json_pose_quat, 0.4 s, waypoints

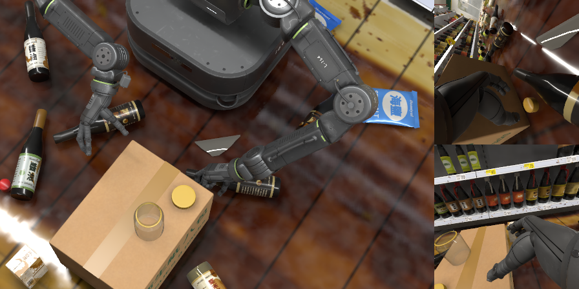R 576 65 355, 29 69 -67, 92 -39 0, 81, tips 13 -10 103, 18 89 104, 4 90 105, -10 90 102, -23 87 86. L 432 293 84, 43 6 -90, -15 99 0, 45, tips 12 -10 104, 20 -68 105, 5 -68 105, -8 -34 56, -18 -33 50. Camera 1014 554 1846, -36 -17 -92, -57 82 8
{"right": {"position": [0.576, 0.065, 0.355], "rotation": [0.226, -0.760, -0.506, -0.340], "gripper": 0.081, "thumb": [0.013, -0.010, 0.103], "index": [0.018, 0.089, 0.104], "middle": [0.004, 0.090, 0.105], "ring": [-0.010, 0.090, 0.102], "little": [-0.023, 0.087, 0.086]}, "left": {"position": [0.432, 0.293, 0.084], "rotation": [0.221, -0.071, 0.973, 0.016], "gripper": 0.045, "thumb": [0.012, -0.010, 0.104], "index": [0.020, -0.068, 0.105], "middle": [0.005, -0.068, 0.105], "ring": [-0.008, -0.034, 0.056], "little": [-0.018, -0.033, 0.050]}}

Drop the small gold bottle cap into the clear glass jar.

{"right": {"position": [0.576, 0.065, 0.354], "thumb": [0.012, -0.010, 0.103], "little": [-0.023, 0.088, 0.086]}, "left": {"position": [0.441, 0.294, 0.030], "rotation": [0.222, -0.070, 0.973, 0.015], "gripper": 0.046, "little": [-0.018, -0.032, 0.050]}}
